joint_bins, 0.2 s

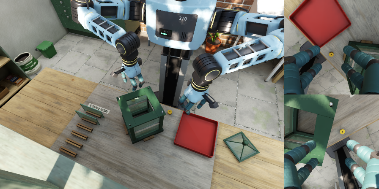R joints 111 36 -103 108 -73 87 11, 425 -110 261, -3 -4 -100, -53 -85 5, 52, tips 18 -34 131, 19 34 131, -19 33 131, -19 -34 131. L joints 118 44 -115 106 -71 80 15, 459 171 251, 0 -1 -100, 76 -65 0, 39, tips 19 28 131, 19 -28 131, -19 -27 131, -19 27 131. Torso joints 773. Camera 846 125 810, -54 -25 -80, -35 93 -5

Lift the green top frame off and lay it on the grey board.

122 119 124 117 125 123 145 120 128 128 128 128 128 128 128 128 128 128 128 128 129 130 130 126 129 132 117 90 128 128 128 128 128 128 128 128 128 128 128 128 128
